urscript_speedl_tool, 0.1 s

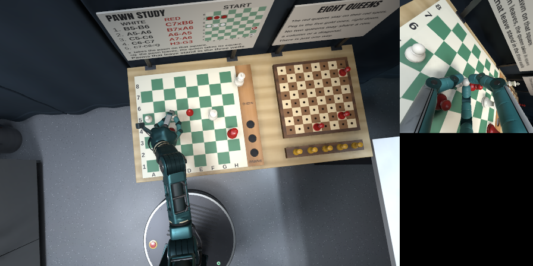R -102 966 178, 19 60 78, 91 -40 9, 13, tips 0 -15 152, 12 7 151, -14 8 152. Base. Camera 1015, 0 99 12, 100 0 0

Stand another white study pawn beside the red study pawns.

speedl(in_tool([-0.007, -0.027, 0.030, 0.01, 0.01, -0.03]), a=5)
rq_move(255)
set_thumb([0.000, 0.000, 0.000])
set_index([0.000, 0.000, 0.000])
set_middle([0.000, 0.000, 0.000])
set_base([0.000, 0.000, 0.00])
